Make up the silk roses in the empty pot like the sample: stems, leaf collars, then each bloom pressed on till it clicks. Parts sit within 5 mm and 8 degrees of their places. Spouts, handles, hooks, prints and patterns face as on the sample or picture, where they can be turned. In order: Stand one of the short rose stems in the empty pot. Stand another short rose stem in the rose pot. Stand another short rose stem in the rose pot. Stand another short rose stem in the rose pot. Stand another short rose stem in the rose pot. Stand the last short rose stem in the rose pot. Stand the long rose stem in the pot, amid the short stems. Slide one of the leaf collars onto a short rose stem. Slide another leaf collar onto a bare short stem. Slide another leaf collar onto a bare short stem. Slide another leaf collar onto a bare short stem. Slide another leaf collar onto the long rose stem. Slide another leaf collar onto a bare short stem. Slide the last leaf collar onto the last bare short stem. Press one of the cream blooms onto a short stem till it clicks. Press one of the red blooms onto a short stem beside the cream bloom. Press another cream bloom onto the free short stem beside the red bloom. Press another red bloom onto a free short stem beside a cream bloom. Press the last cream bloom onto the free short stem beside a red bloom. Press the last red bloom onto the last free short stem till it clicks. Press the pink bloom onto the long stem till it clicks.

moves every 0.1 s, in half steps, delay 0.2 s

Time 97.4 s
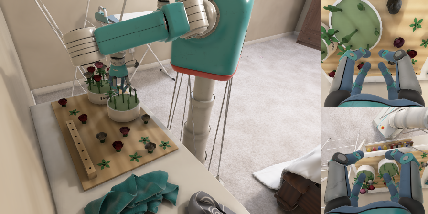C535 R508589534501600501463501407060t500463623i536500623m500536623r464500623e521537605 L465634463498600499596501471026t500520623i520500623m500480623r480500623e454559393

L563548432500506500500
L560554434500506500500
L555560438500506500500
L551566443500506500500
L544570451
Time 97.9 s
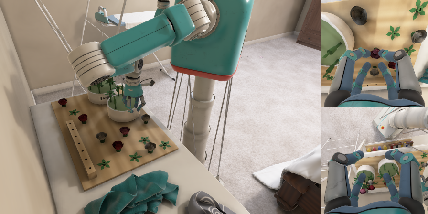C535 R508589534501600501463501407060t500463623i536500623m500536623r464500623e521537605 L481647444499600500594501466026t500520623i520500623m500480623r480500623e463566379

L535570460499502498500
L524558473499502498500
L513542486500502500500
L504522495
hold
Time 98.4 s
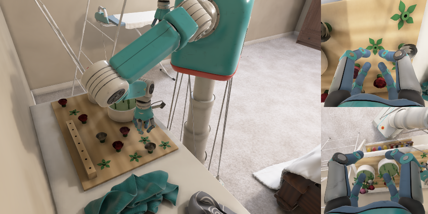C535 R508589534501600501463501407060t500463623i536500623m500536623r464500623e521537605 L491665434500600500593500463026t500520623i520500623m500480623r480500623e470575375

hold
hold
L501512502
L500526504503500501500
L501532502
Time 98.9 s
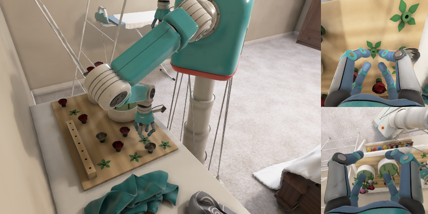C535 R508589534501600501463501407060t500463623i536500623m500536623r464500623e521537605 L491668434500600500593500463026t500520623i520500623m500480623r480500623e470576375

L500530500
L500524500
L502516499
L502506499
hold
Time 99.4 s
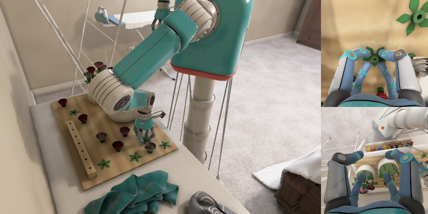C535 R508589534501600501463501407060t500463623i536500623m500536623r464500623e521537605 L491676435500600501593501463026t500520623i520500623m500480623r480500623e472580377

Lt500496500i496500500m500504500r504500500
hold
Lt500496500i496500500m500505500
Lt500496500i495500500m500505500r504500500
Lt500496500m500504500r504500500
Lt500496500i496500500m500504500r504500500
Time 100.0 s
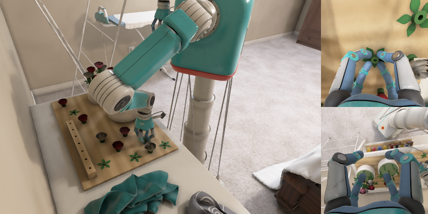C535 R508589534501600501463501407060t500463623i536500623m500536623r464500623e521537605 L491676435500600501593501463018t500516623i516500623m500484623r484500623e472580377

Lt500501500i495500500m500505500r502500500
Li495500500m500499500r499500500
Lt500496498i495500497m500505497r506500497
Lt500491496i490500494m500511494r512500494
Lt500487494i485500490m500516491r518500491
Lt500489495
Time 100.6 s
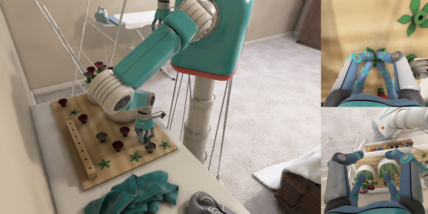C535 R508589534501600501463501407060t500463623i536500623m500536623r464500623e521537605 L491675435500600502593501463014t500514623i511500623m500487623r485500623e472580377

L501498497r516500492
L501492497i486500492
L499476503
L498454508
L494436522
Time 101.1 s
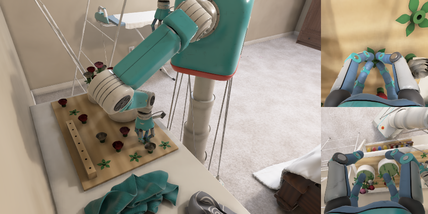C535 R508589534501600501463501407060t500463623i536500623m500536623r464500623e521537605 L490674435500600501593501463010t500512623i510500622m500489622r486500623e471579377

L488424541500498500500
L482420555
L479424566500498500500
L477432571500496500500t500489494i487500493r517500490
L476438574
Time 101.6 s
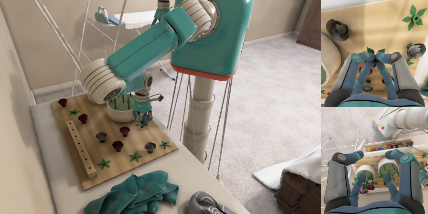C535 R508589534501600501463501407060t500463623i536500623m500536623r464500623e521537605 L486654446500600501593501464010t500512623i510500622m500489622r486500623e464573382

L477442579500496500500
L476446581
L474450582500498500500
L473456585500496500500
L472462588
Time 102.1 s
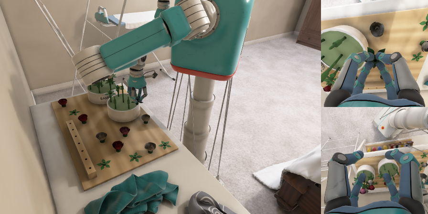C535 R508589534501600501463501407060t500463623i536500623m500536623r464500623e521537605 L479639468500600501594501467010t500512623i510500622m500489622r486500623e455570401

L472468590500498500500
L471478589500498500500
L471492586
L478506569502498499500
L486518546
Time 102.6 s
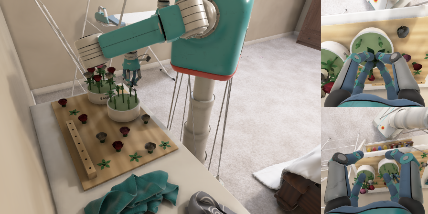C535 R508589534501600501463501407060t500463623i536500623m500536623r464500623e521537605 L471633492500600500595500469010t500512623i510500622m500489622r487500623e452568422

L493516524
L499508507
L502500499
Li488499493r517499491
hold
